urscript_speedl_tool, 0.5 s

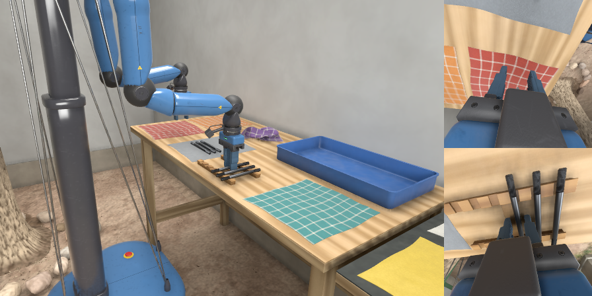R 39 451 1123, -1 100 0, 55 0 -83, 27. L -196 377 1565, -1 100 0, -84 -1 -55, 45. Base. Camera 478, 0 32 95, 100 -1 0

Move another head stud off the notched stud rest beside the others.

speedl(in_tool([-0.001, 0.002, -0.001, 0.00, 0.00, 0.00]), a=5) # right
rq_move(254) # right
speedl(in_tool([0.000, 0.000, 0.000, 0.00, 0.00, 0.00]), a=5) # left
rq_move(133) # left
set_base([0.000, 0.000, 0.000])
